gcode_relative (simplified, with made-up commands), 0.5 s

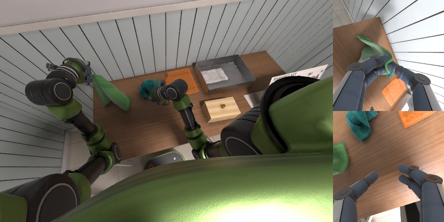R 445 -85 213, 26 0 -97, -40 -91 -11, 39, tips 0 -29 145, 12 27 147, -12 28 147. L 563 198 419, 64 1 -77, 67 -50 55, 0, tips 0 5 142, 12 -7 145, -12 -7 145. Base. Camera 92 -18 835, 41 -13 -90, -31 -95 0

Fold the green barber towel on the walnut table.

T1 G91 G1 X0.0 Y0.0 Z0.0 A0.0 B0.0 C0.0 S39.2
T2 G91 G1 X-37.2 Y-12.9 Z-43.8 A3.0 B8.9 C-5.2 S0.0
